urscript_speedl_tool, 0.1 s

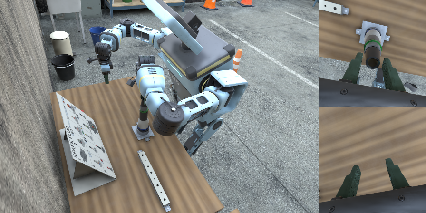R -271 800 1103, 0 100 1, -33 -1 94, 49. L -19 703 820, -1 100 -1, -43 1 90, 38. Base. Camera 954, 6 67 74, 100 -8 0

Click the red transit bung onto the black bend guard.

speedl(in_tool([0.180, -0.136, 0.088, 0.01, -0.04, 0.68]), a=5) # right
rq_move(141) # right
speedl(in_tool([0.030, -0.147, -0.043, 0.00, 0.00, 0.00]), a=5) # left
rq_move(166) # left
set_base([0.000, 0.000, 0.00])
